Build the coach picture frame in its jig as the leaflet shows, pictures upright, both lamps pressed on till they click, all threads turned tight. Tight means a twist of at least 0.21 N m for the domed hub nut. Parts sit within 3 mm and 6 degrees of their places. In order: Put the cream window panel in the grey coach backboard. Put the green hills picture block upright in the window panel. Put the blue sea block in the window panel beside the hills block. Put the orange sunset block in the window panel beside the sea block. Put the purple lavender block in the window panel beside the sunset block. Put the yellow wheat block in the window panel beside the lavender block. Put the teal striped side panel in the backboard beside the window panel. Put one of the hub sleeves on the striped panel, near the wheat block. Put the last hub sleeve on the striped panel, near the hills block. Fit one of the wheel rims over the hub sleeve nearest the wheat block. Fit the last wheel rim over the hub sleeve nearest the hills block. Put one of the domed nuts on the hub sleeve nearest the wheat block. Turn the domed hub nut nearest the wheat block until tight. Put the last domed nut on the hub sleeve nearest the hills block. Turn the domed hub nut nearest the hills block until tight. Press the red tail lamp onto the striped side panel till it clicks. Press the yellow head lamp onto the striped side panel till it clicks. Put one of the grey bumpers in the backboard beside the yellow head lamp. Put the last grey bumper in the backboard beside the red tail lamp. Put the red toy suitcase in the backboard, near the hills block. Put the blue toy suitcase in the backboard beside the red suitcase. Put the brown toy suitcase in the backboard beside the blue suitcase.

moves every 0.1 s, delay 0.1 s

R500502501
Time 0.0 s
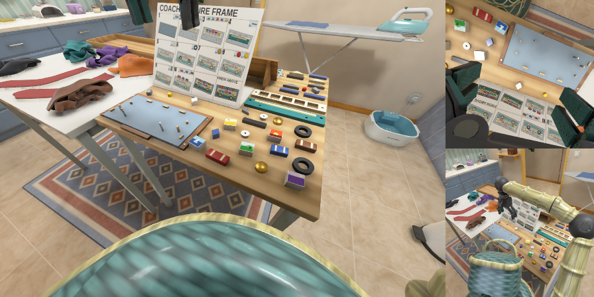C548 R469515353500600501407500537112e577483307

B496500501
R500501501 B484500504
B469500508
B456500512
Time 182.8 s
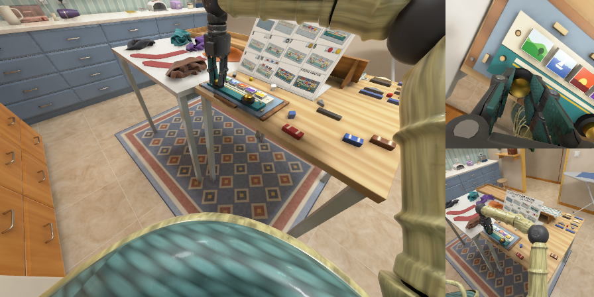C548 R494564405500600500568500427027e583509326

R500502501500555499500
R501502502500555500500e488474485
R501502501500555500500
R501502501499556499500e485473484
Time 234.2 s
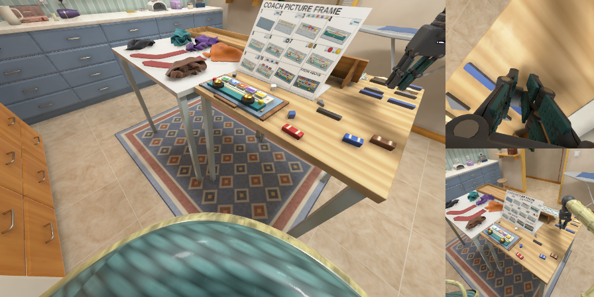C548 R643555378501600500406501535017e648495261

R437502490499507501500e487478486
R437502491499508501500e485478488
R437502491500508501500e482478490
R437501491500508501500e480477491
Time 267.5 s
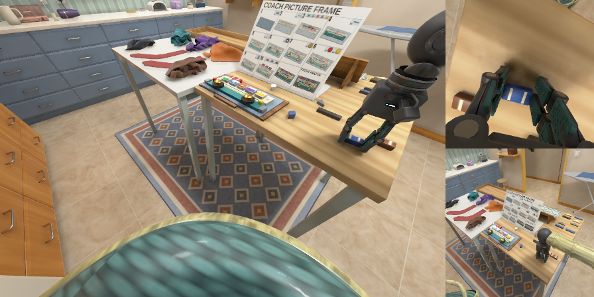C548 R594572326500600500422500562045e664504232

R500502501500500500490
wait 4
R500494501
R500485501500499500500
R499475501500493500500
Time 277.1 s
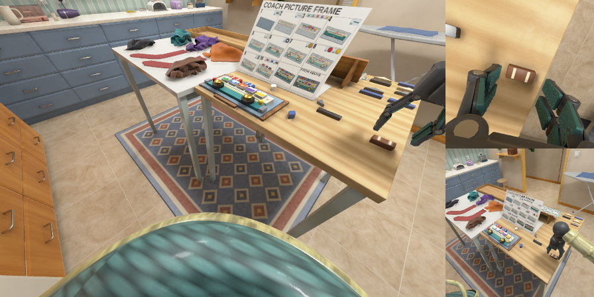C548 R617564327500600500571500429067e680541233

R505521506
R501518502e502508495
R500513502500500499460
R500507501500500500460
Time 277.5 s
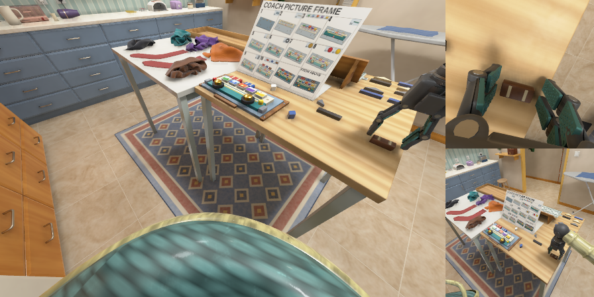C548 R618571329500600500571500430067e681544233

R500503501500500500460
R500501501500500500460
R500501501500500500490
R500501501500500500490
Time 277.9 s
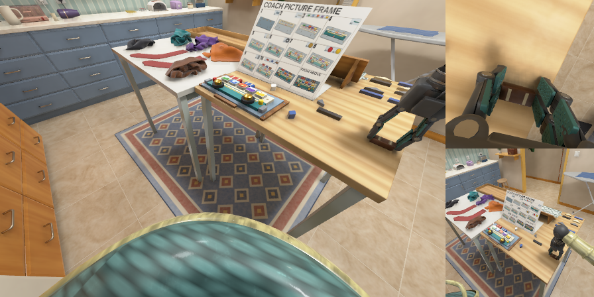C548 R619572329500600500571500429053e681544233

R500502501500500500490
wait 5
R500493501
R500484501
R500474501
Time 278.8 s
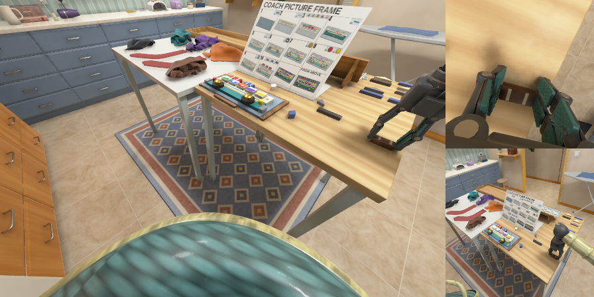C548 R619568329500600500571500430053e680543233

R497470504e494479500
R485473515e490470511
R470480528
R459490538
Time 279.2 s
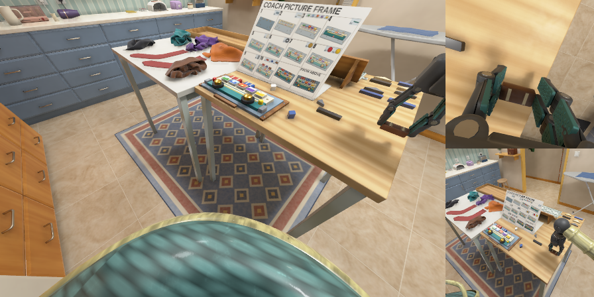C548 R614558333500600500571500429053e676532240

R454499543500501500500e480476547
R453502545e478480549
R452502545e475481549
R452502544e472481547
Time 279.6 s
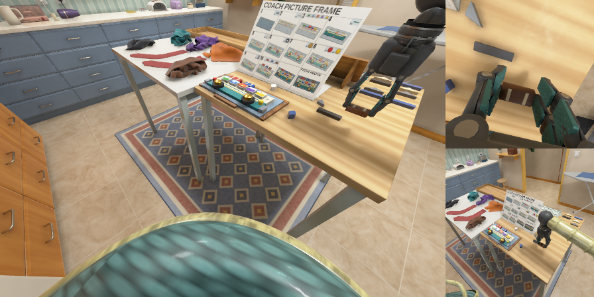C548 R592556353500600499570499429053e666524264

R452502544501501500500e469483546
R452502545e467484545
R452502545e465486544
R452502545e463487543
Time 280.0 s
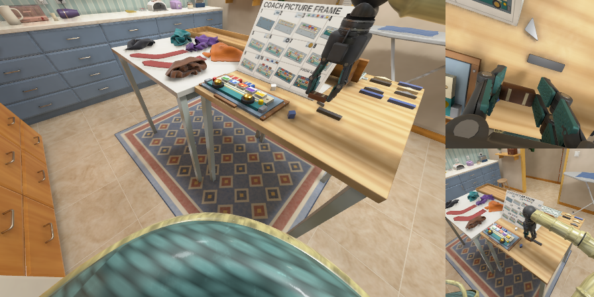C548 R574556369501600499570499428053e650518285

R452503545e460489541
R453503544501501500500e459490539
R455504542e459492536
R462508536e466496529
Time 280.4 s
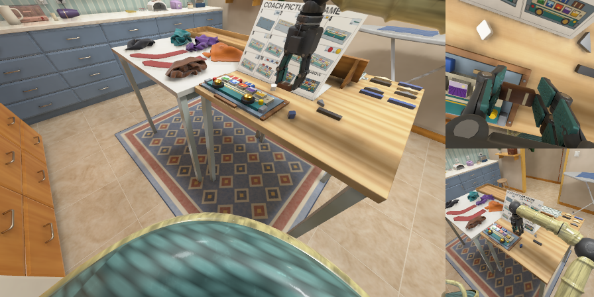C548 R553556387501600499569499428053e632516304

R472516528
R485521516
R496522506
R501516501
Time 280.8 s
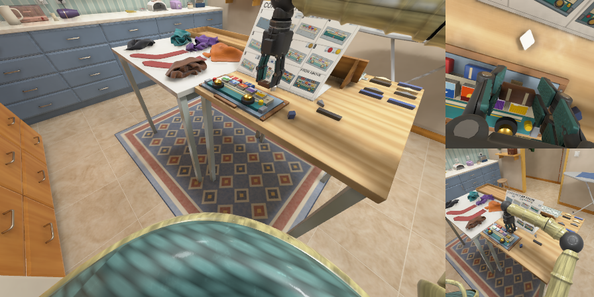C548 R543562396501600500569499428053e625518311

R502510501
hold
R500503501
hold
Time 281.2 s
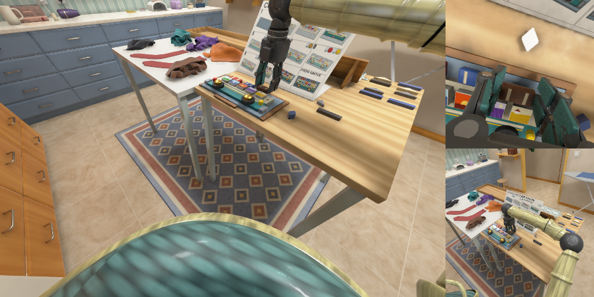C548 R543566396501600500569500428053e625519312

hold
R501503502
R502504503500501501500
R501505503
R501505502
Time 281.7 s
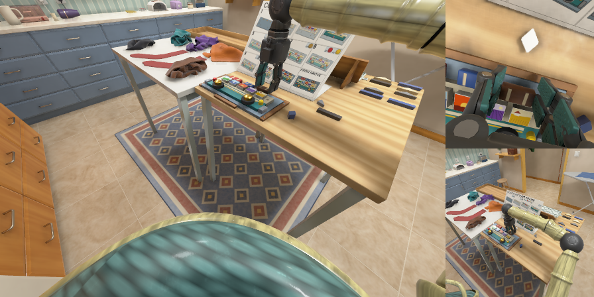C548 R543567397500600500568501427053e626520312

R500504501
R501503501
hold
R500502500
R499502500
